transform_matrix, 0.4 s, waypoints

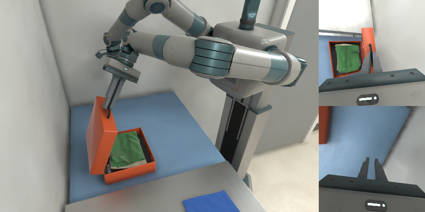R 540 -384 167, 0 0 -100, 4 -100 0, 21. L 704 -17 299, 57 25 -79, 82 -15 55, 8. Base. Camera 868 632 749, -42 -71 -57, -86 50 2
right matrix: 0.999 0.042 -0.003 0.540 0.042 -0.999 0.003 -0.384 -0.003 -0.003 -1.000 0.167; gripper: 0.021
left matrix: -0.016 0.823 0.568 0.704 0.958 -0.151 0.245 -0.017 0.288 0.547 -0.786 0.299; gripper: 0.008
base: 0.000 0.000 0.000

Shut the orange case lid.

right matrix: 0.999 0.042 -0.003 0.539 0.042 -0.999 0.002 -0.384 -0.003 -0.002 -1.000 0.167
left matrix: -0.025 0.804 0.594 0.643 0.959 -0.149 0.242 -0.006 0.283 0.576 -0.767 0.274; gripper: 0.005
